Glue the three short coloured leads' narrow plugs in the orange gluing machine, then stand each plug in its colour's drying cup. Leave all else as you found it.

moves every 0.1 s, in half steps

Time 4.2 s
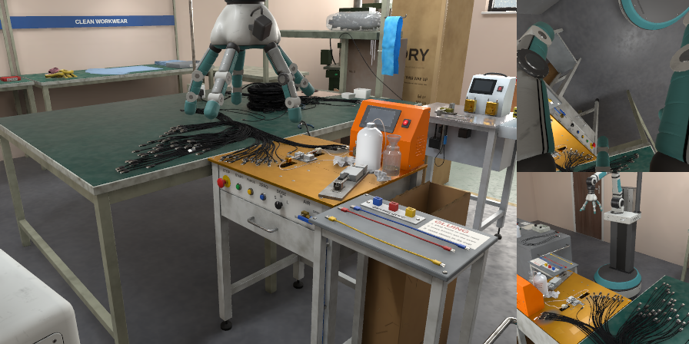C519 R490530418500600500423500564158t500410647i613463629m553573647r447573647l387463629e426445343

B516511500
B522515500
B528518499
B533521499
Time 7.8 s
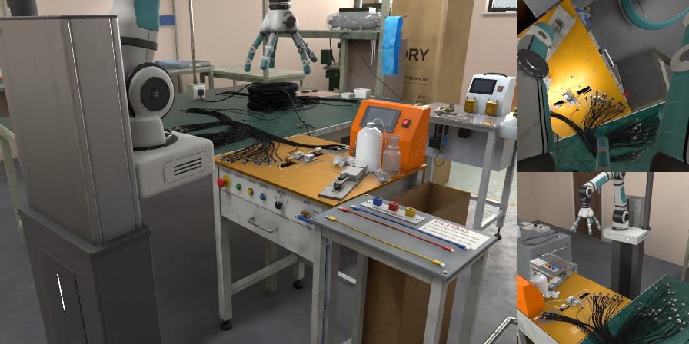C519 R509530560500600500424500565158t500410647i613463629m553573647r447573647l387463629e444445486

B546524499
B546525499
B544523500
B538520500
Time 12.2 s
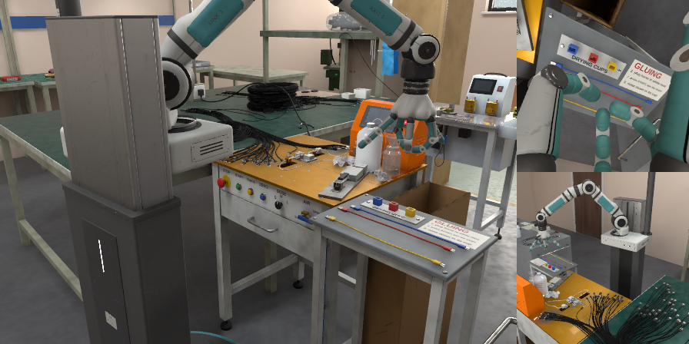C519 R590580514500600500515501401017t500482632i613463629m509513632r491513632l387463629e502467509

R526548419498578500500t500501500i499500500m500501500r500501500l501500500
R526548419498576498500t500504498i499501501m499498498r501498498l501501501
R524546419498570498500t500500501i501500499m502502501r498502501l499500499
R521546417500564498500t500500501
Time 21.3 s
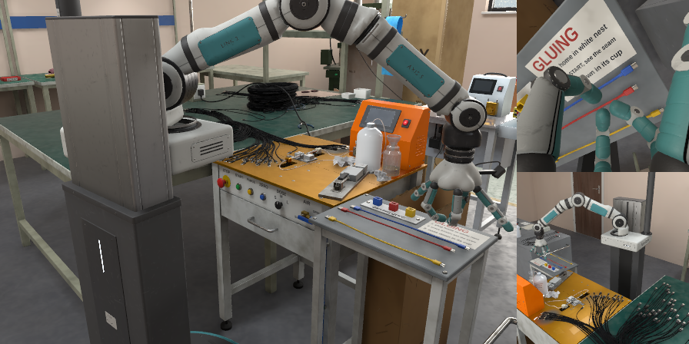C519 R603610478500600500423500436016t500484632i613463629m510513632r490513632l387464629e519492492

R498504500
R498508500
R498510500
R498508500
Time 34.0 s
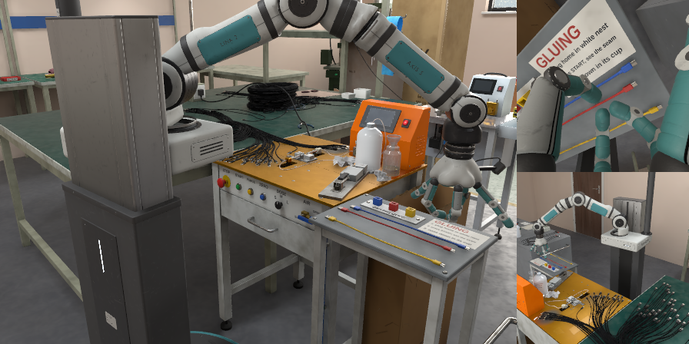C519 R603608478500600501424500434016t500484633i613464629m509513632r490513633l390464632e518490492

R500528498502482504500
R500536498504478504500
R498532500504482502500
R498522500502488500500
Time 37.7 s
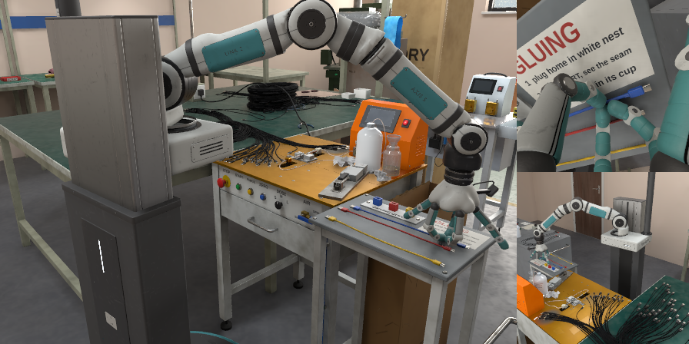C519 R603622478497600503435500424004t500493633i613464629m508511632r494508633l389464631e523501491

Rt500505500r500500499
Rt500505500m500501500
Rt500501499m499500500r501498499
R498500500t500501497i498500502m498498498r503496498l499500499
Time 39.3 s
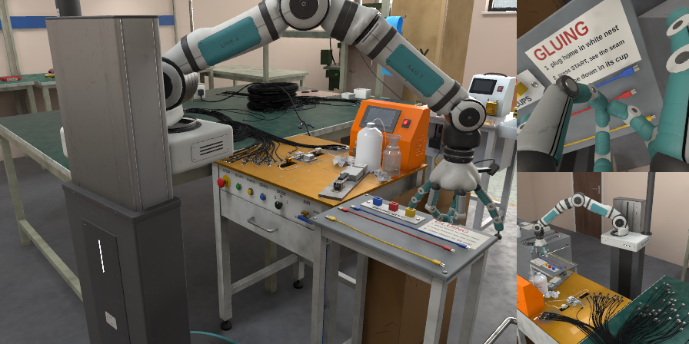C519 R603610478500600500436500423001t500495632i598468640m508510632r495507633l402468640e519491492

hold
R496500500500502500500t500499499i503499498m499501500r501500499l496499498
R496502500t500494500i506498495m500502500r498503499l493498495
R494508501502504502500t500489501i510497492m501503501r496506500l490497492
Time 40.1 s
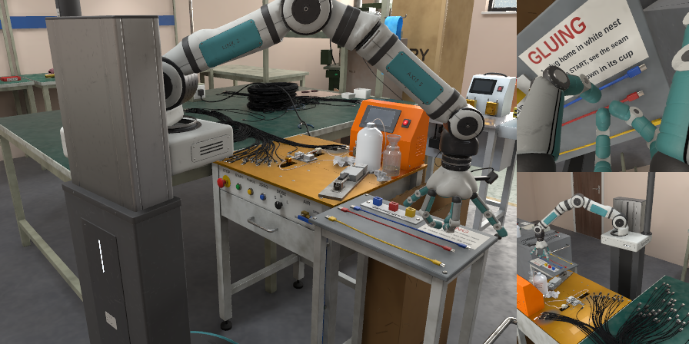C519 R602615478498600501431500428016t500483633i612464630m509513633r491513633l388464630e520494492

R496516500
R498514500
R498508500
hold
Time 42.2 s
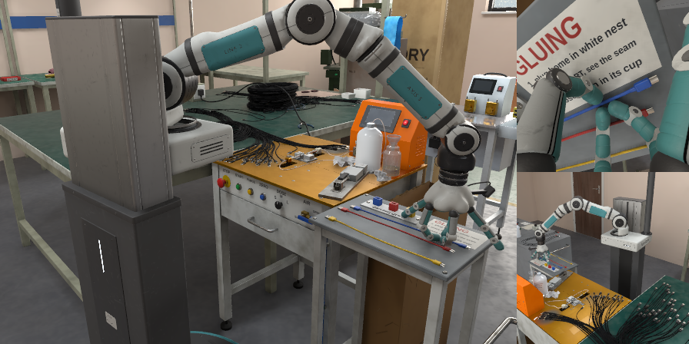C519 R601623479498600502431501428011t500487633i612464630m508511632r492511633l387463629e522498491

Rt500505500m497496500r503496500
Rt500505500m497496500r503496500
Rt500505500m497496500r503496500
Rt500505500m496496501r504495500
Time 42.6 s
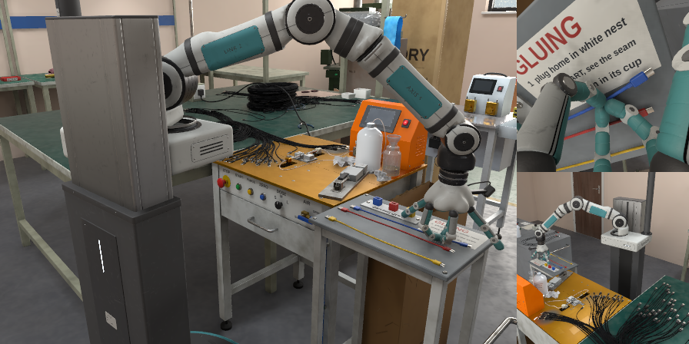C519 R601622479498600502431501428002t500492633i612464630m506507633r494507634l387463629e522498491

Rt500505499m495495501r505495501
R498498500t500502499m496496500r505494500
Rt500501498m498500498r506493499
Rt500504496m496497496r504497496l501500501
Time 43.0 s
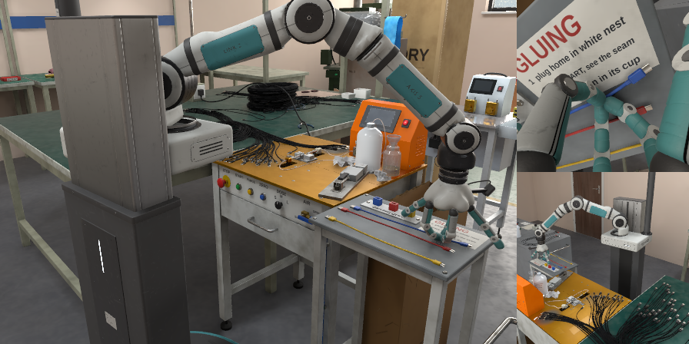C519 R601622478498600502431501428000t500491635i612464630m506506635r495504636l387463629e522498491

Rt500506496i497501503r504497496l505502504
Ri495502504l506502505
Rl506502505
Rt500506495i497501503m495496496r505496495l504501503
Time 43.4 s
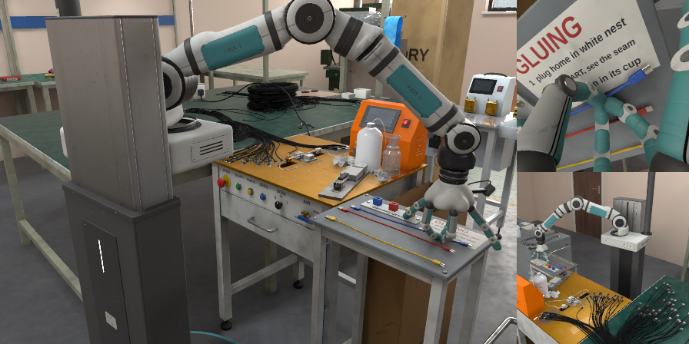C519 R601622479498600502431501428000t500493635i607465634m506506635r495506636l393465634e522498491

Rt500508494i494502505m494494495r506494494l505502504
Rt500508493m494494494l506502504
R498496500i494502505l506502504
R498492500i494502504l506502504
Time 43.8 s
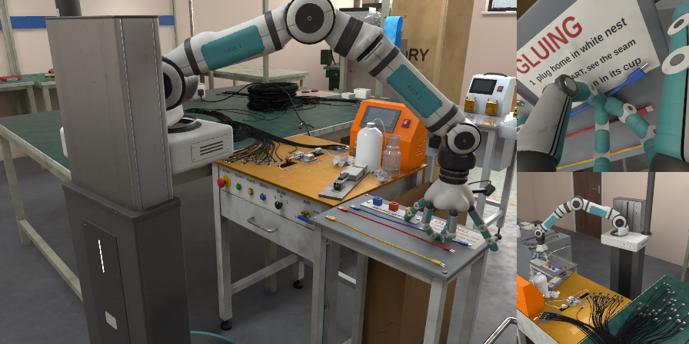C519 R601622479498600503431501428000t500493634i602467639m506505635r495506636l398467637e522498491

R498484500i496501503l506502504
R498476500l507502504
R498468500i498500501l507502504
R498464500i501500499l506502503
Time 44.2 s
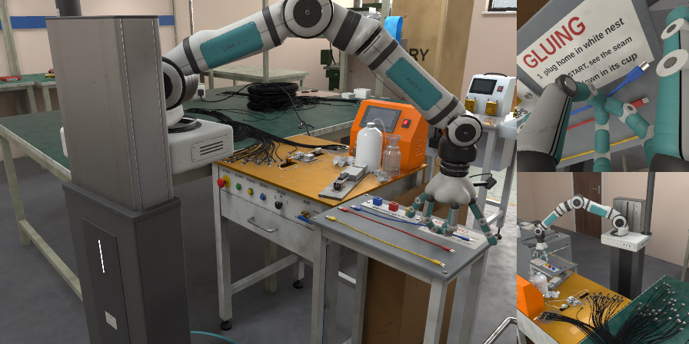C519 R601617479499600503431501428000t500493634i598468642m506505635r495506636l406469642e521495492

R498458498i501500499l505502503
R496456498i499500501l504501502
R496470500i496501502l503501502
R498488500i497501501
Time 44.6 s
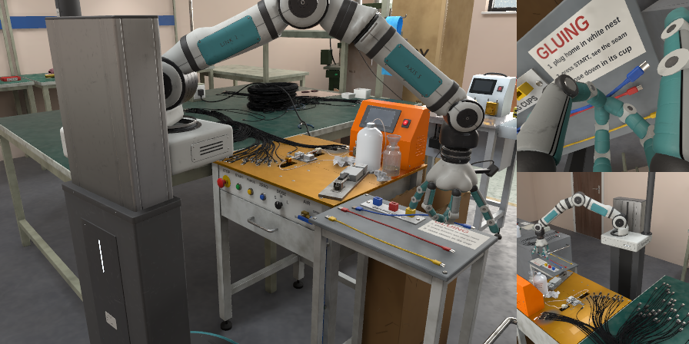C519 R601610479499600502431501428000t500493634i596469642m506505635r495506636l410471645e518491492

Ri499500500
Ri497501501
Ri495502502
R496496500
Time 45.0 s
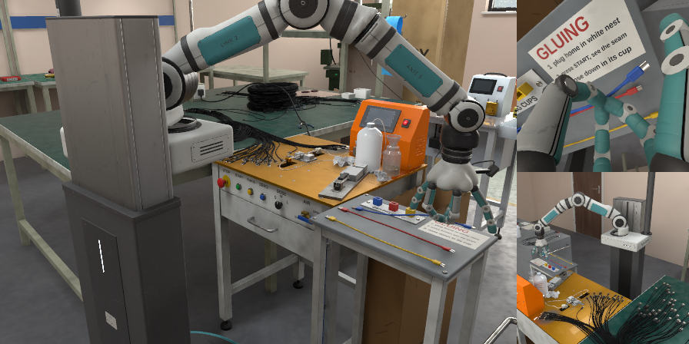C519 R601610479498600503431501428000t500493634i592470644m506505635r495506636l411471645e518491492

R494484505i496501502
R493466509
R488442515498500498500
R482422522
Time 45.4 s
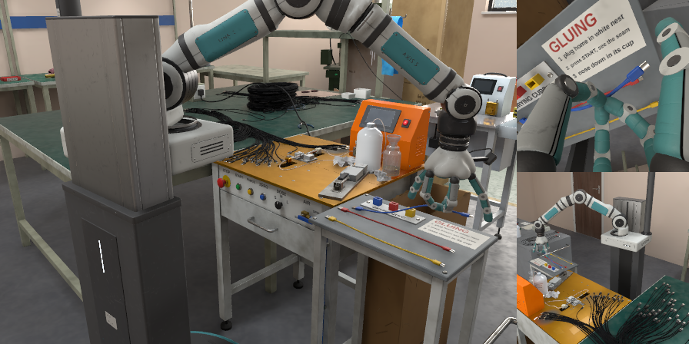C519 R600601481499600502431501428000t500493634i589471645m506505635r495506636l411471645e516486493

R479398530498496498500
R474384539498490498500
R471378547498480500500
R469378553498470500500
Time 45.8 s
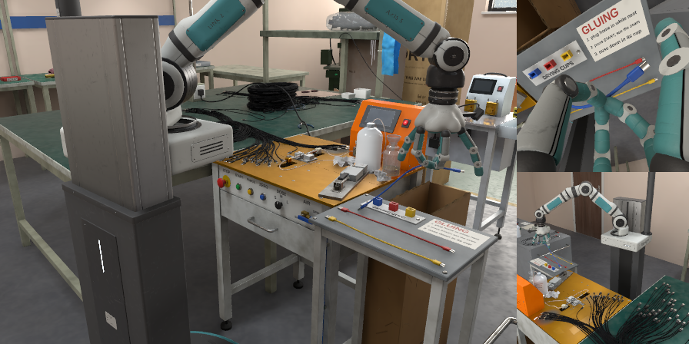C519 R595577490500600500439500421000t500493634i589471645m506505635r495506636l411471645e505471498

R468382562500458500500
R465390566500448502500
R459406569500438502500
R453422569500430502500
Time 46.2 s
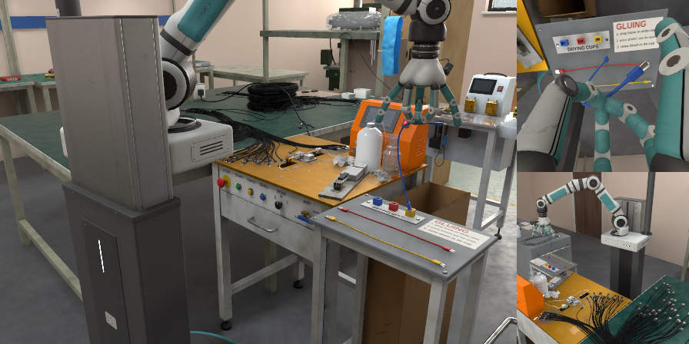C519 R587555504500600500475500403000t500493634i589471645m506505635r495506636l411471645e492459505

R447444568500420502500
R441462567502412500500
R434476565502406500500
R430486564500402502500
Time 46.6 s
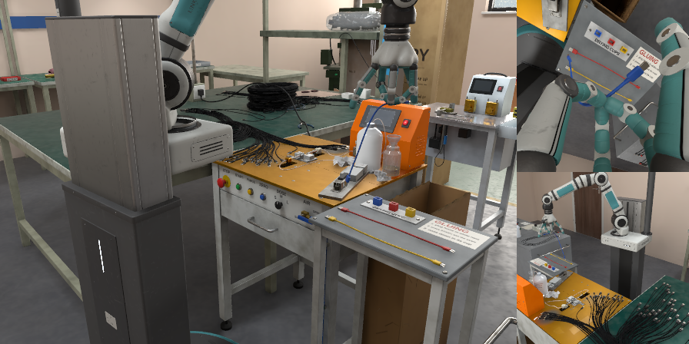C519 R574548518501600500541500409000t500493634i589471645m506505635r495506636l411471645e479452509

R428490564500400502500
R428492566500400502500
R428492566500400500500
R430492564502400502500
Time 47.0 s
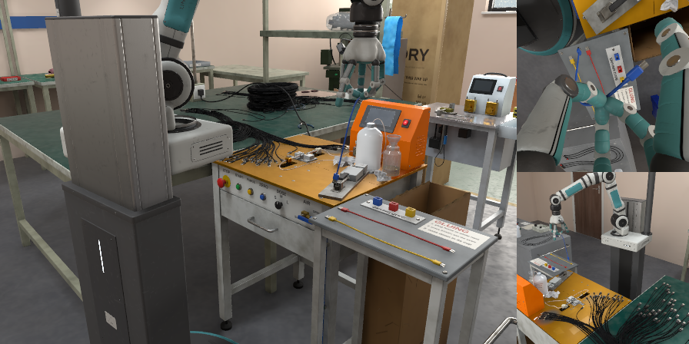C519 R559547533501600499592499460000t500493634i589471645m506505635r495506636l411471645e467447511

R430490564502400502500
R430490564500398502500
R435492567500398500500
R439494571500400502500
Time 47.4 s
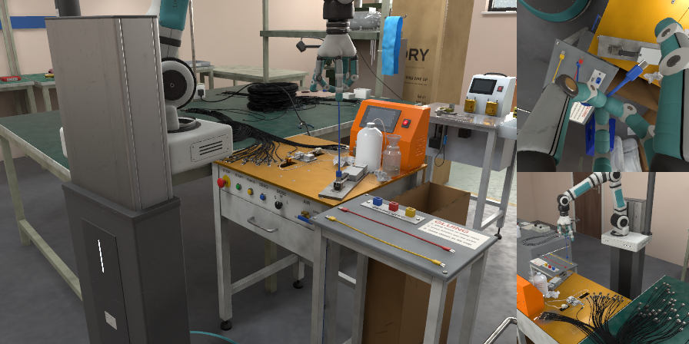C519 R544545547501600500594500534000t500493634i589471645m506505635r495506636l411471645e457445512

R446496578500400502500
R454498583502400502500
R461500589502400502500
R465502592500400500500
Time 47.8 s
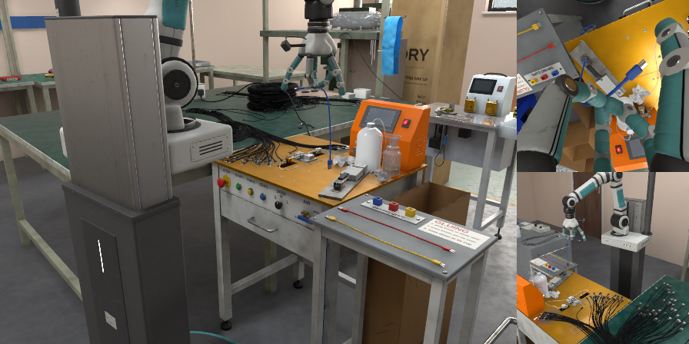C519 R534545565500600500546500589000t500493634i589471645m506505635r495506636l411471645e455445514

R468504596500398500500
R468504598502398502500
R468502596502400502500
R468502594502400500500
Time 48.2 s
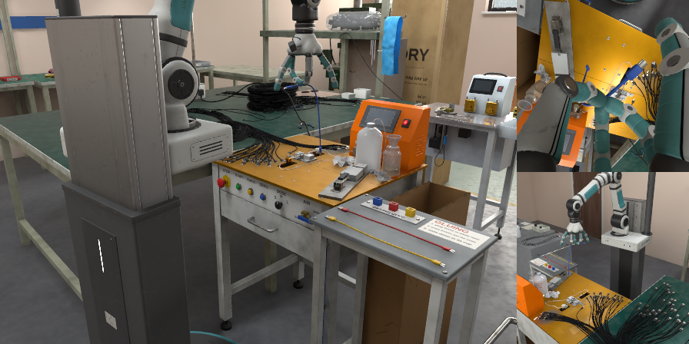C519 R527546587500600499473501596000t500493635i589471645m506505635r494506636l411471645e458446521

R468502596502400500500
R468502596502400500500
R470502598500404500500
R472502599500410498500
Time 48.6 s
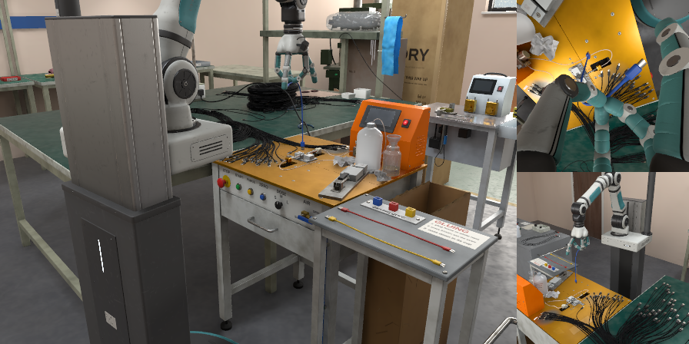C519 R520547608501600499416501554000t500493635i589471645m506505635r494506636l411471645e461449531

R479502607499420492500
R486500612499432488500
R491502622498446484500
R495504627500458480500
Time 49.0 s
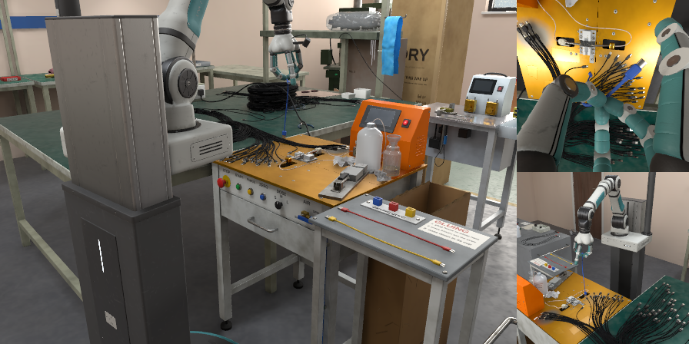C519 R518548634511599499401511509000t500493635i589471645m506505635r494506636l411471645e464456546

R493504629502464478500
R487502628502466478500
R477504625502466482500
R469506624503464486500
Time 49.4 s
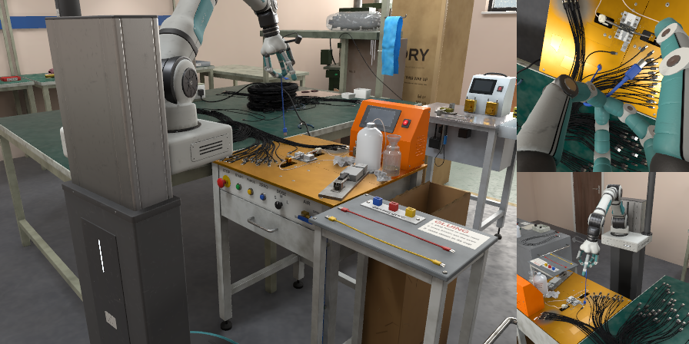C519 R514549662524597503405524483000t500493635i589471645m506505635r494506636l411471645e464469563

R456510619505464489500
R444514615505466493500
R437520607504470496500
R436526595504472498500
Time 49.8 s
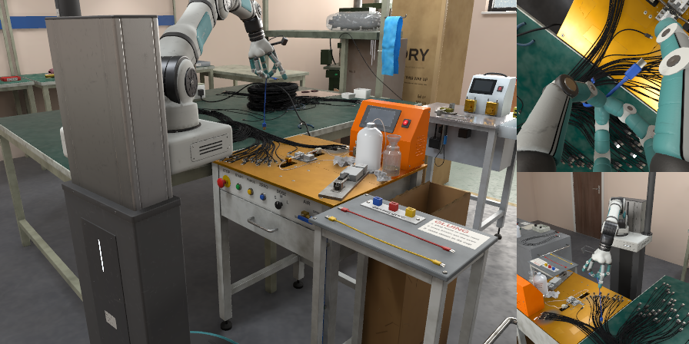C519 R501553687527596511413529461000t500493635i589471645m506505635r494506636l411471645e460486579

R449538570504476498500
R468550540504482498500
R496562502502490500500
R519568470502494500500
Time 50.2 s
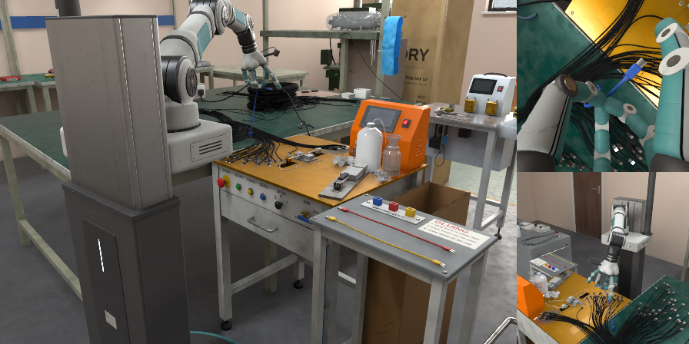C519 R496565693526595515418530451000t500493635i589471645m506505635r494506636l411471645e458496585

R542572441
R553572426
R556570420
R552566418
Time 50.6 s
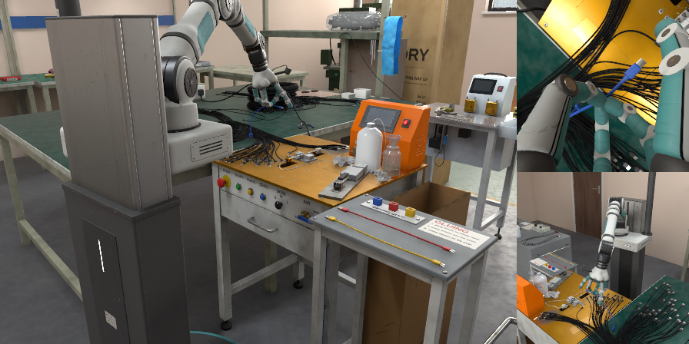C519 R507581679526595516419531451000t500493635i589471645m506505635r494506636l411471645e462485578

R546564421
R542564425498500502500
R537562432
R534562436498500504500
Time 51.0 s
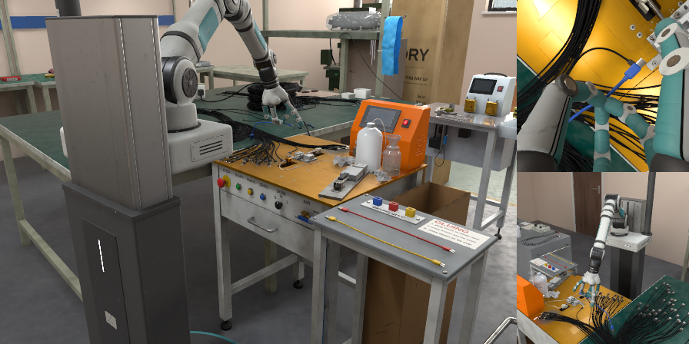C519 R516595664525596515418529450000t500493635i589471645m506505635r494506636l411471645e468482573

R530558441496500504500
R528556445
R523554453498500502500
R522550459
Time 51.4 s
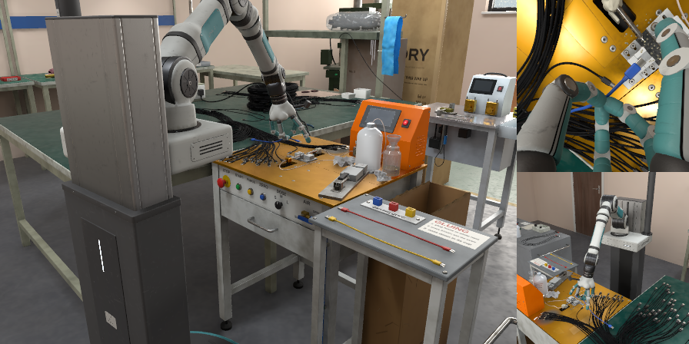C519 R522608653523596514418526450000t500493635i589471645m506505635r494506636l411471645e473483572

R519540470
R514530478
R508520485
R505512491
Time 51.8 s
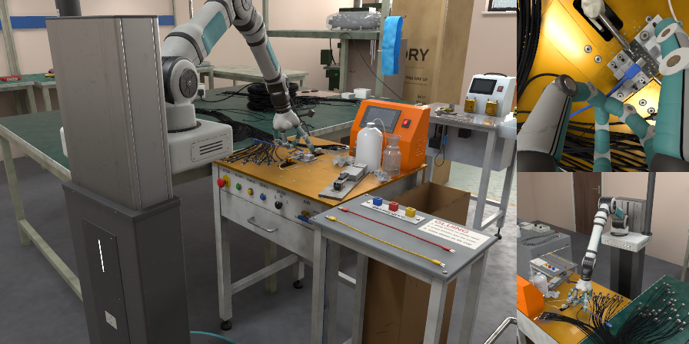C519 R525614649523596514418526450000t500493635i589471645m506505635r494506636l411471645e475485573

R504504496
hold
hold
hold
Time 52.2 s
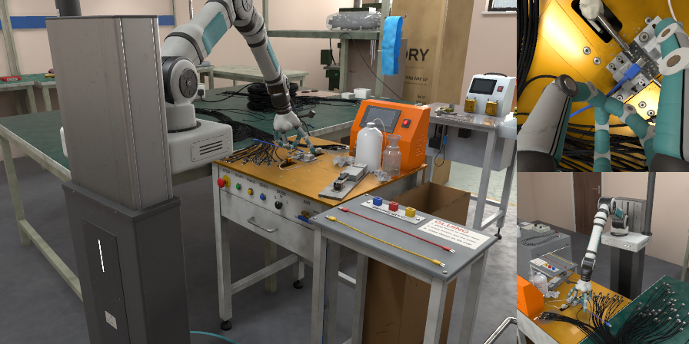C519 R525615649523596513418526450000t500493635i589471645m506505635r494506636l411471645e476486573

hold
hold
R502498496
hold
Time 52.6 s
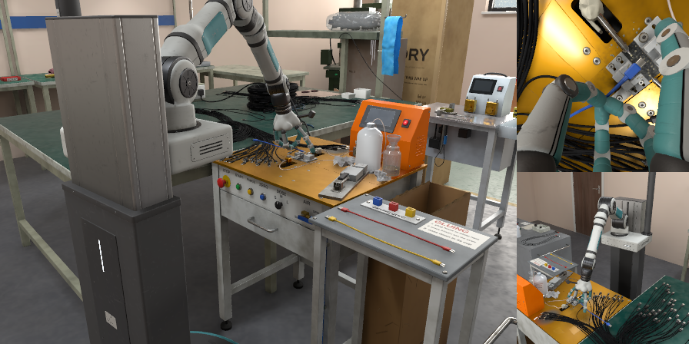C519 R525615649523596513418526450000t500493635i589471645m506505635r494506636l411471645e476486573

R502498496500500502500
hold
R502498498500500500500
R500498498
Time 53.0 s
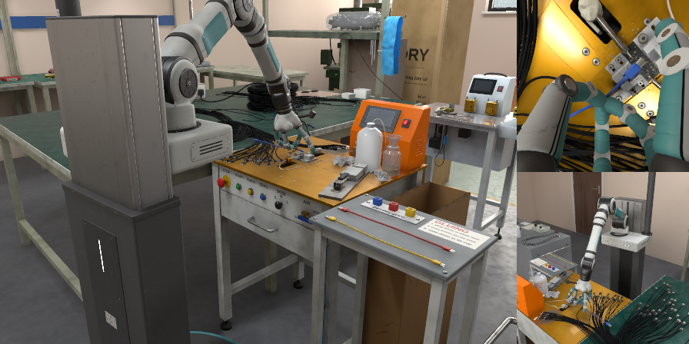C519 R525615649522597513417526450000t500493635i589471645m506505635r494506636l411471645e476486573

hold
hold
R500498496498502498500
R499502494495502494500
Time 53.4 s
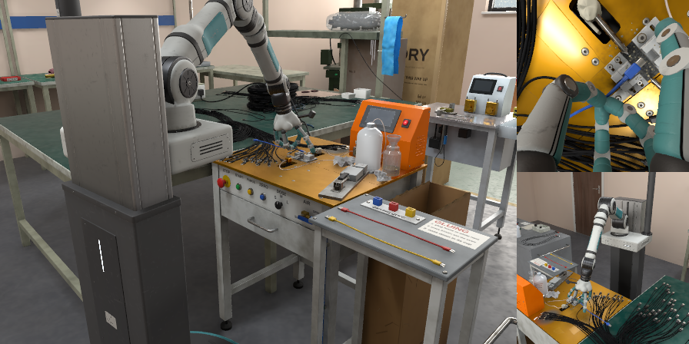C519 R525615649523597512417526450000t500493635i589471645m506505635r494506636l411471645e476486573

R497506494491504493500
R497506494489506491500
R498504496491506491500
R498502496495504492500
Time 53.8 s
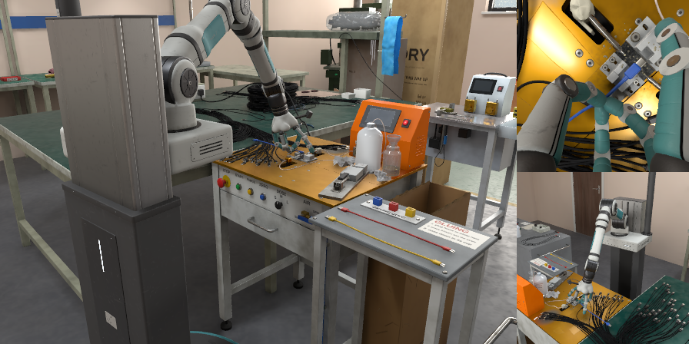C519 R525616648530595505417528451000t500493635i589471645m506505635r494506636l411471645e474488575

R500506496498502496500
R500508496
R502506498
R504502502
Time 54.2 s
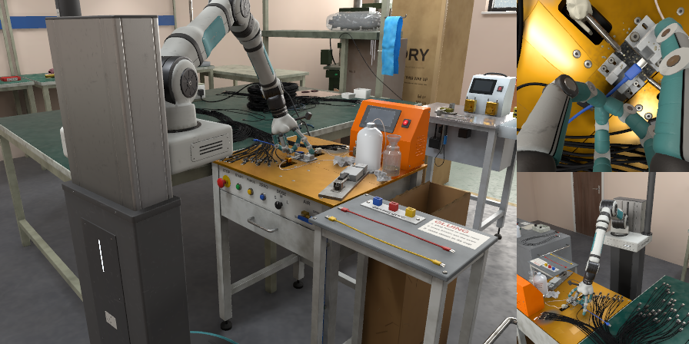C519 R525618648531595504417528452000t500493635i589471645m506505635r494506636l411471645e474490576

R506500503
hold
R504498502
R504498502
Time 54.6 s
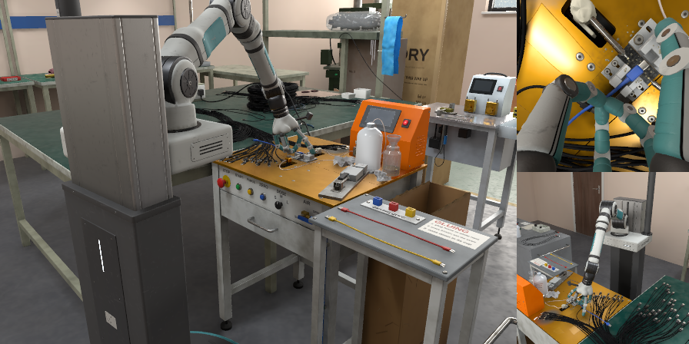C519 R526618649530595504417528452000t500493635i589471645m506505635r494506636l411471645e474491577

R502500500
R500502496
R495504494
R493504493
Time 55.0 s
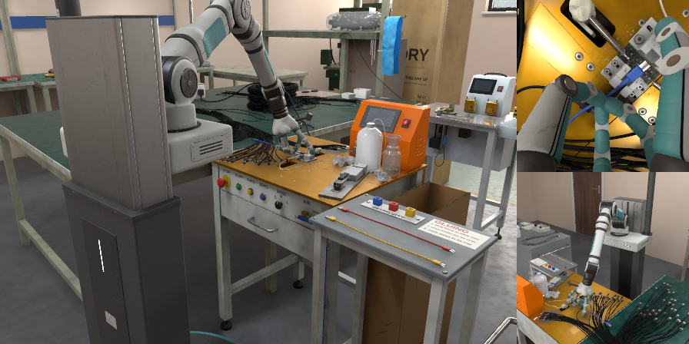C519 R526619649531595504417529452000t500493635i589470645m506505635r494506636l411471645e474491577

R493502495
R494500499
R494500503
R494500505
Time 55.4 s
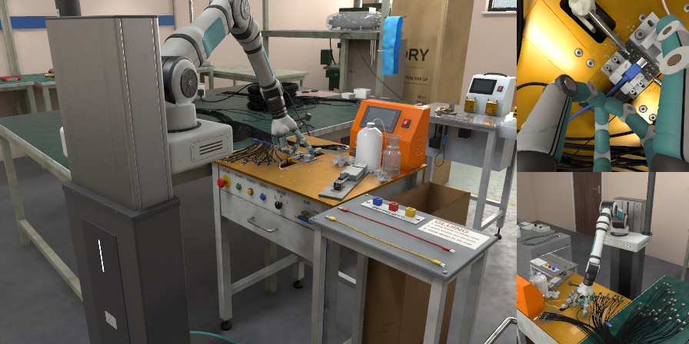C519 R525619649531595504417529452000t500493635i590469644m506505635r494506636l411470645e474491577

R494500503
hold
hold
R498500500
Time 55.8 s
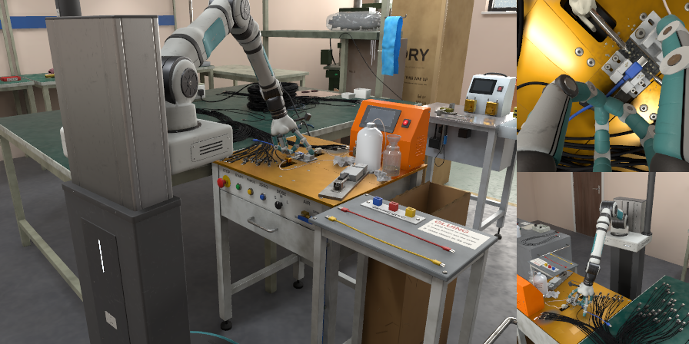C519 R524619649531595504417529452000t500493635i590469644m506505635r495506636l411470645e474491577

hold
hold
Rt500505494i503500499m496496495r504496494l496499498
R496498500t500498497i509498496m500502497r500502496l491498496
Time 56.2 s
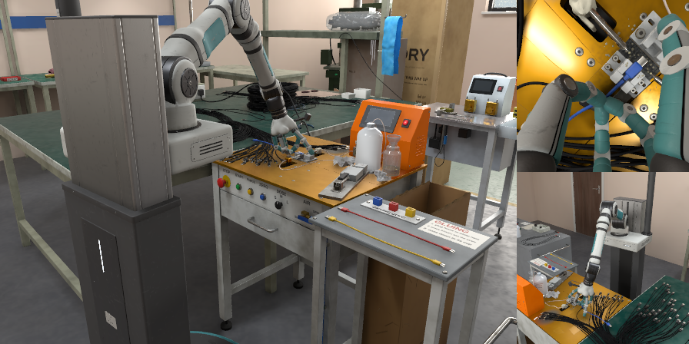C519 R524619649531595504417529452000t500492634i592469644m506505634r494506635l409470644e474491577

Rt500493498i515496491m503507497r497507497l486496492
Rt500492499i517495488m504508499r496508498l481494487
R500494498r497506500
R502492498i508498493l490497492
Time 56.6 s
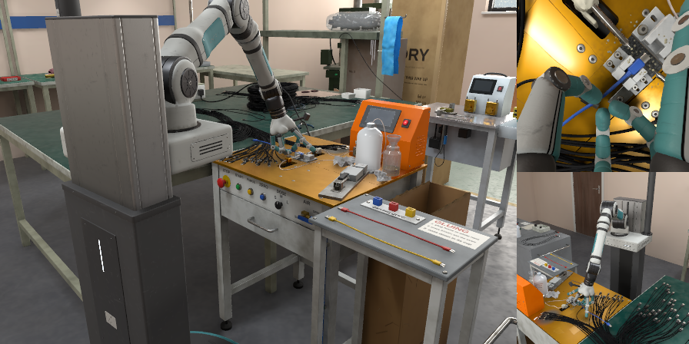C519 R524619650531595504417529452016t500484632i608465633m509512632r491513632l390464632e473491577

R502486496i506498494
R502478496i504499496
R502468498
R500462498i502499498
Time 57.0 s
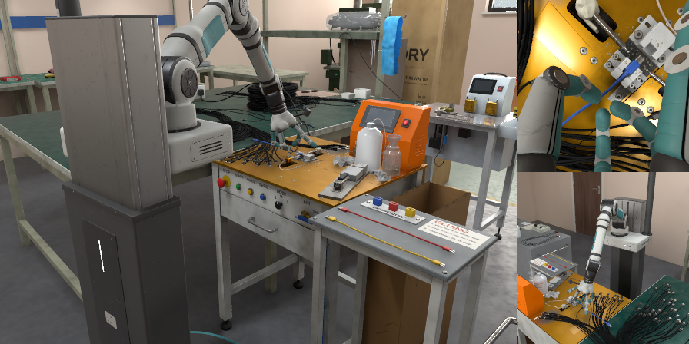C519 R524614649531595504417529452017t500484632i610465632m510513633r490514633l388464630e473489576

R500460498
R500462498
R500476498i504499496
R500488498
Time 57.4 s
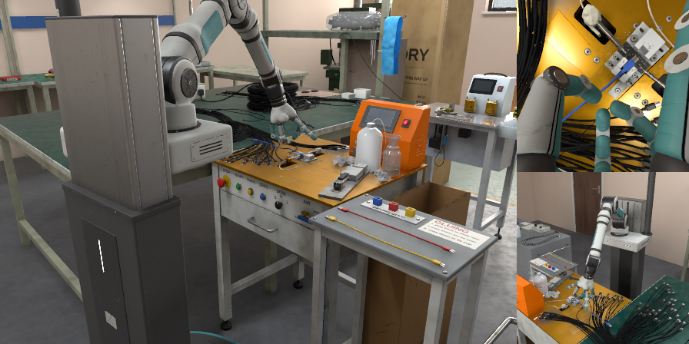C519 R524608649531595504417529452017t500484632i610464632m510513633r490514633l388464630e472485574

hold
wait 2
Rt500494505m503505505r497504505
Rt500474515m515521515r485521515
Rt500450517m530541517r470541517
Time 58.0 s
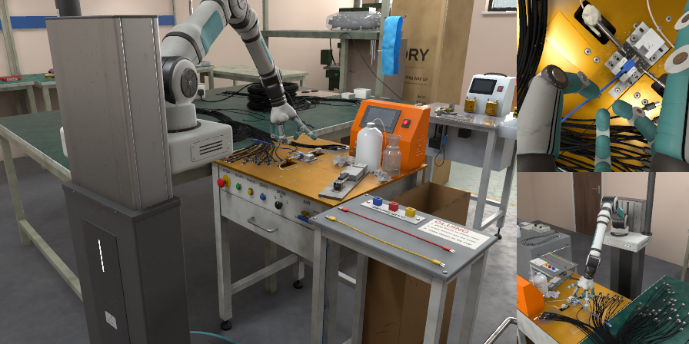C519 R524608649531595504417528452033t500475640i610464632m515520640r486520640l388464630e472485574

Rt500441508m537551508r463551508
Rt500456499m528538499r472538499
Rt500475496m515522495r484521495
Rm506509497
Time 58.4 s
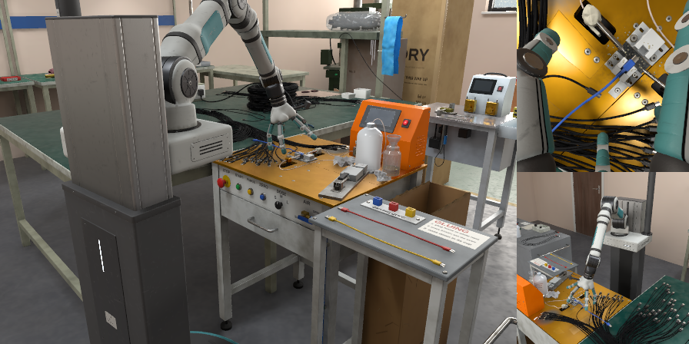C519 R524608649531595504417528452156t500414648i610464632m551569648r449569648l388464630e472485574

hold
Rt500499500
Rr500501500
Rt500503500i503499497m499499500r501499500
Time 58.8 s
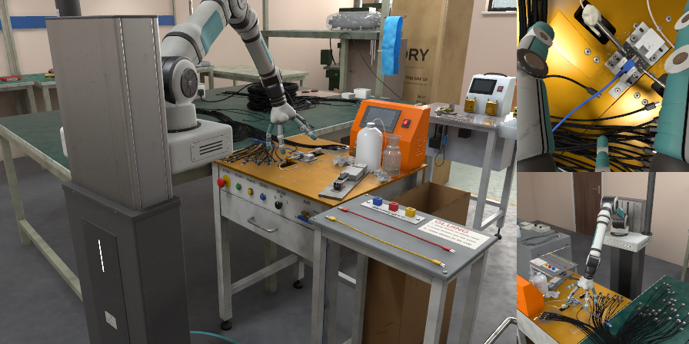C519 R524608649531595504417528452158t500410647i610464632m553573647r447572647l388464630e472485574

R497494494500498504500t500508500m497496500r503496500
R493490487499498508500t500510500m495494500r505493500
R487482475497498514500t500510500m495492500r506492500
R480476466496498523500t500508500m494492500r506492500
